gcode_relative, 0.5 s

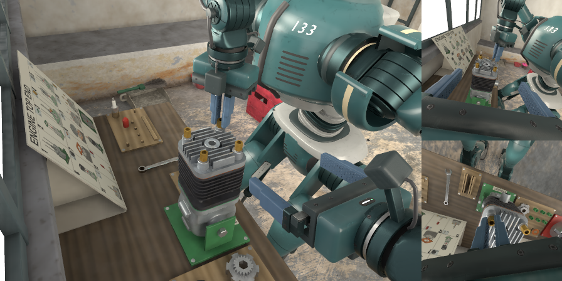R 290 70 1001, 0 2 -100, -53 85 1, 12. L 311 305 1072, 1 -97 -26, -100 -1 0, 110. Base. Camera 563 511 1366, -39 -67 -63, -89 45 6

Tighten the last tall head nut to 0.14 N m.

T1 G91 G1 X-0.5 Y0.4 Z0.8 A-0.9 B0.6 C-56.5 S8.0
